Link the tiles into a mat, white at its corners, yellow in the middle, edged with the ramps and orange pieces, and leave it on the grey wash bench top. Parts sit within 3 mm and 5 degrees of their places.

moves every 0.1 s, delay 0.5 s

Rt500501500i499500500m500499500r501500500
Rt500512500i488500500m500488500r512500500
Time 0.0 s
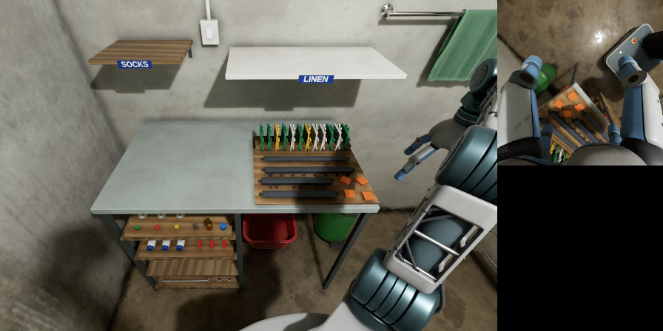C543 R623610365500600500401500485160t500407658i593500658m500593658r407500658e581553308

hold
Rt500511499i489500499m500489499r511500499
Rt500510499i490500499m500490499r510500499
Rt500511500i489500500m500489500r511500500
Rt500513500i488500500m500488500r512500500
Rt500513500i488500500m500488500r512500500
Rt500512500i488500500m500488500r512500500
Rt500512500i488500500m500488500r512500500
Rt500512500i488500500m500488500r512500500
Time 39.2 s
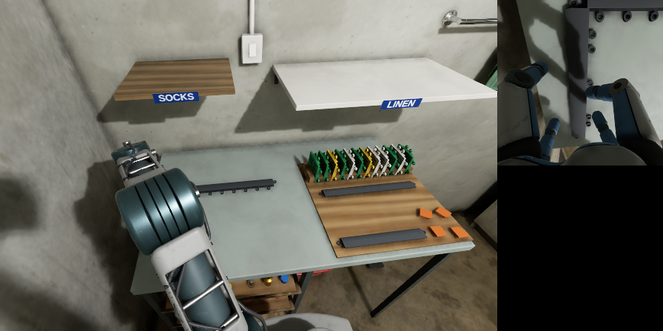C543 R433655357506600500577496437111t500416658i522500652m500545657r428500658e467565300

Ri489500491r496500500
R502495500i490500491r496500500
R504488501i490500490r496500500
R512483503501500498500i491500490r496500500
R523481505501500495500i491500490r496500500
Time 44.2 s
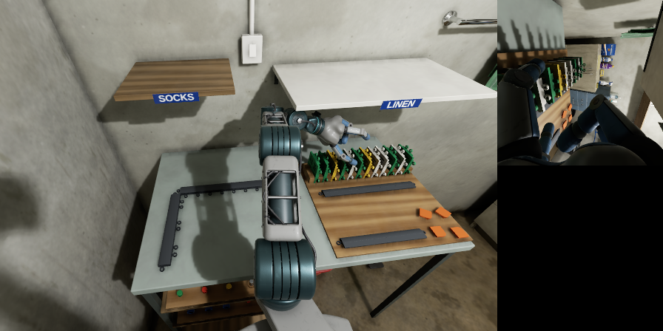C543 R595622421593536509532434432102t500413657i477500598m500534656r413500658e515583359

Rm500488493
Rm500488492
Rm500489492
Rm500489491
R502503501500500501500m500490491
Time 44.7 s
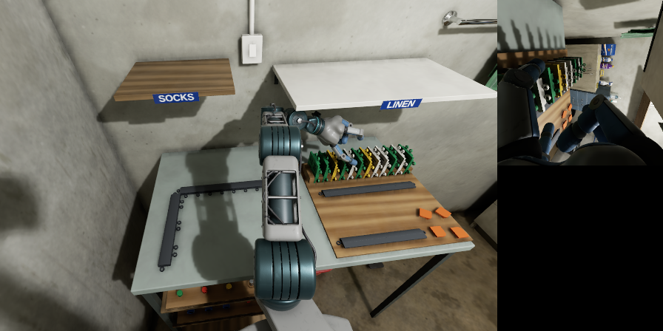C543 R595622421593536509532434432083t500413657i477500598m500515649r413500658e515583359

R504508501500500503500m500490491
R507513502499499505500m500491492
R509517502499499506500m500492493
R509517503499499506500m500492493
R507514503500500505500m500493493
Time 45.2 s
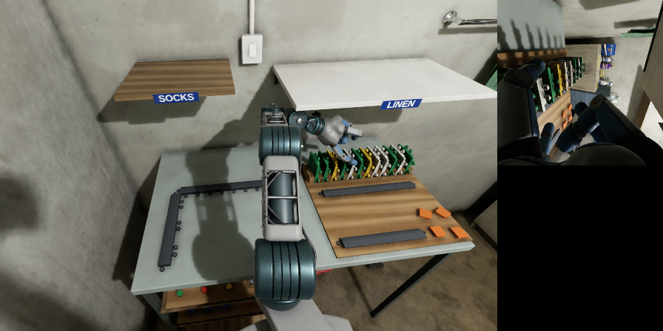C543 R595622421593537509533434432066t500413657i477500598m500498637r413500658e515583359

R504508501500500504500m500493494
Rm500494494
Ri500500501
R500500500
Rm500496495
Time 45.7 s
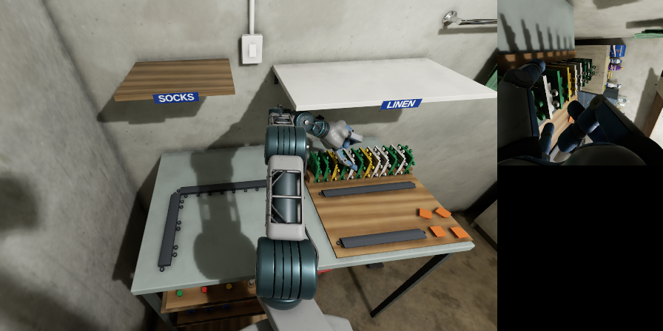C543 R599630422589545509539437433055t500413657i477500598m500486627r413500658e519584359

Rt500510500r503500499
Rr515500503
Rt500510500r515500503
Rt500507500r515500503
Rr513500501
Rt500506500r514500501
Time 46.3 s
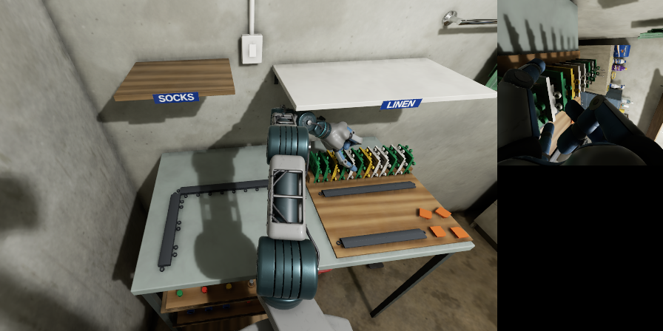C543 R599631422588547510540437433050t500415658i477500596m500484625r413500658e520583359

Rt500508500r515500501
Rt500511500r515500501
Rt500513500r515500501
Rt500514501
Rt500515502
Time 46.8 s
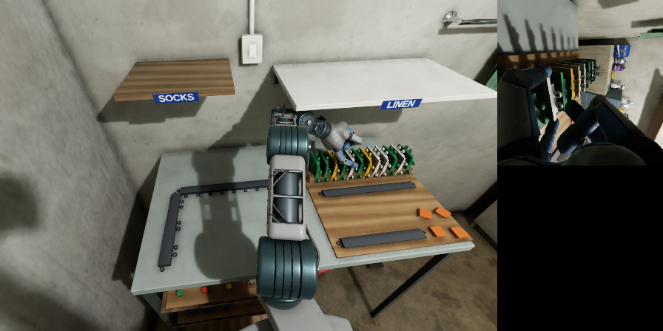C543 R599631422588547510540437433040t500424657i477500596m500484625r428500660e520583359

hold
hold
hold
R497493500500500497500
R493485499501500495500
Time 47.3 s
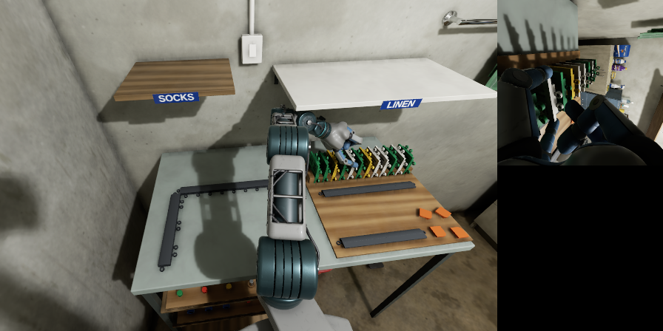C543 R599631422588547510540437433037t500428657i477500596m500484625r427500660e520583359

R490480498501500493500
R491480494501500492500
R495486488501500494500
R500491479
R505496467500500499500e494480475
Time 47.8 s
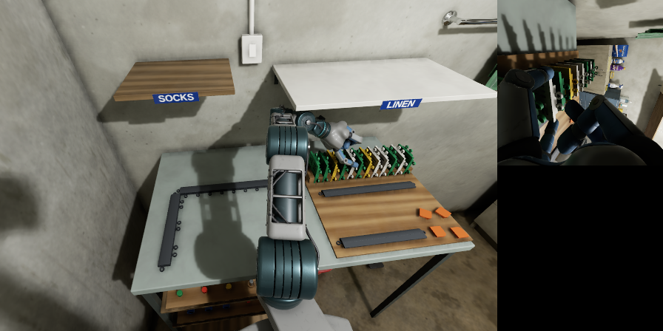C543 R598628422590543510538436433035t500429658i477500596m500484625r426500660e518583359

R507498457
R504498449
R502498444
R497499442
R491499443
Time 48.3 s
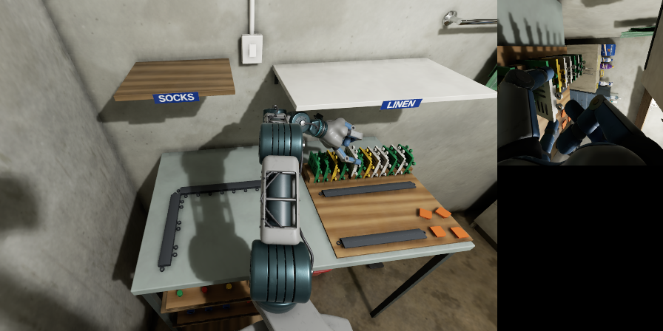C543 R596622413593536511533434432035t500429658i477500596m500484625r426500660e514576352

R483500448499501503500
R477501454499501506500
R468503466498501510500
R461505477498501513500
R452507490497501516500
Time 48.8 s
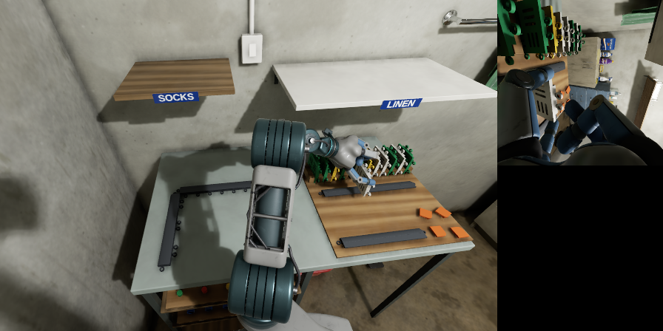C543 R596621385593535511533434432035t500429658i477500596m500484625r426500660e510562331

R446509500497501519500
R443510506497501521500
R444510508497501521500
R444511508497500521500
R443511508497500521500
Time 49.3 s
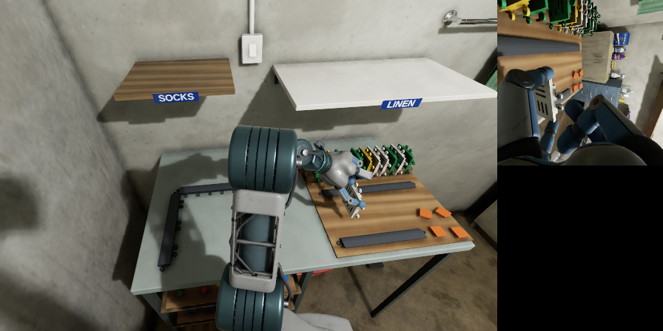C543 R578623369585552510544440434035t500429658i477500596m500484625r425500660e501554312

R443512508497500522500
R443513509497500522500
R444513508497500521500
R444514508497500521500
R444515508497500521500
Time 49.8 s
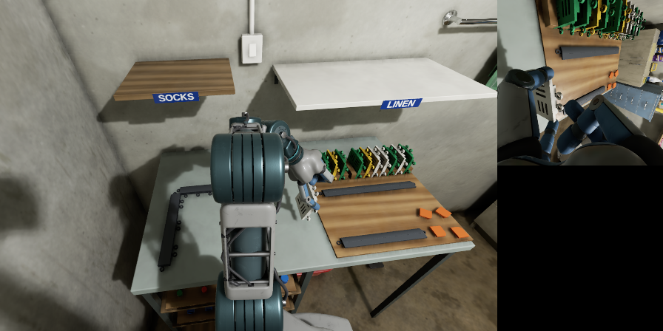C543 R549629372562578507563456436035t500429658i477500596m500484625r425500660e496553307

R445515508497500522500
R445516508497500522500
R445516508497500521500
R446516508497499521500
R446517507498499521500
